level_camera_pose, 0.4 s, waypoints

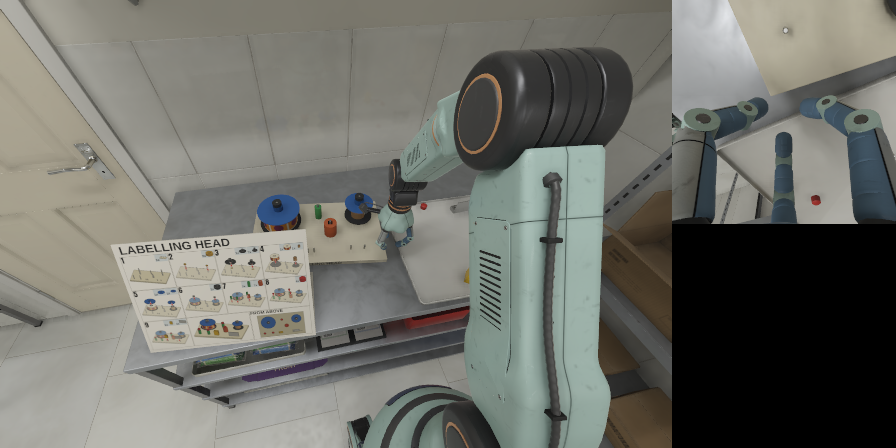R 161 629 469, -1 100 0, 72 0 69, 35, tips 0 -25 147, 22 13 147, -22 13 147. Base. Head -12 50. Camera 1564, 0 76 65, 100 0 0
R540657367499600500572500569035t500500500i500500500m500500500 B500500500 E500500

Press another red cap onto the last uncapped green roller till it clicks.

R575662366500600500572500569035
